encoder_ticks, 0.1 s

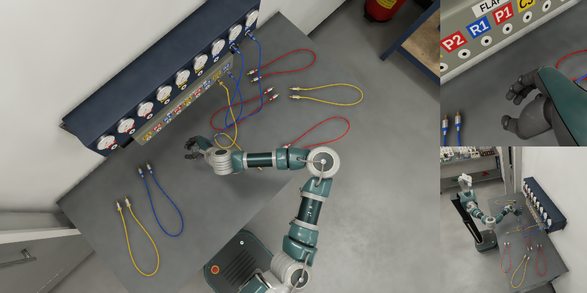R joints 112 63 -123 113 -122 47 -48, 595 -204 140, 34 61 -72, 65 -70 -29, 24, tips 15 27 124, 24 66 125, 6 67 125, -10 40 66, -21 39 59. Torso joints 682. Base. Camera 323 -124 1322, 16 -15 -97, -69 -72 0
3325,2765,651,3332,654,2582,1504,24,15,27,124,24,66,125,6,67,125,-10,40,66,-21,39,59,682,0,0,2048

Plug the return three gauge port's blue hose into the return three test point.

3321,2760,655,3288,735,2567,1244,25,15,27,124,24,66,125,6,67,125,-10,40,66,-21,40,59,681,0,0,2048
